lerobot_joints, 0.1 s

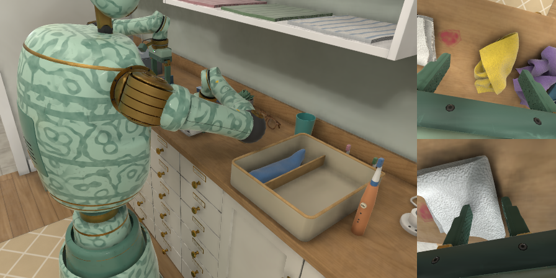R joints 74 13 -77 98 -143 102 47, 439 53 31, -1 28 -96, 3 -96 -28, 44. L joints 93 67 -72 126 140 -127 102, 401 295 162, 0 0 -100, 1 100 0, 100. Torso joints 276. Base. Camera -200 -855 600, 52 70 -49, 81 -58 3
{"right_j1.pos": 74.5, "right_j2.pos": 12.5, "right_j3.pos": -76.5, "right_j4.pos": 98.0, "right_j5.pos": -142.5, "right_j6.pos": 101.9, "right_j7.pos": 47.2, "right_grip.pos": 40, "left_j1.pos": 93.2, "left_j2.pos": 67.5, "left_j3.pos": -71.7, "left_j4.pos": 125.6, "left_j5.pos": 139.7, "left_j6.pos": -126.5, "left_j7.pos": 102.5, "left_grip.pos": 91, "t1.pos": 275.8, "forward.pos": 0.0, "left.pos": 0.0, "turn_left.pos": 0.0}

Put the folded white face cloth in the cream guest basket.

{"right_j1.pos": 74.3, "right_j2.pos": 12.5, "right_j3.pos": -76.6, "right_j4.pos": 98.0, "right_j5.pos": -142.7, "right_j6.pos": 101.7, "right_j7.pos": 47.3, "right_grip.pos": 40, "left_j1.pos": 93.2, "left_j2.pos": 67.5, "left_j3.pos": -71.7, "left_j4.pos": 125.6, "left_j5.pos": 139.7, "left_j6.pos": -126.5, "left_j7.pos": 102.5, "left_grip.pos": 91, "t1.pos": 275.8, "forward.pos": 0.0, "left.pos": 0.0, "turn_left.pos": 0.0}
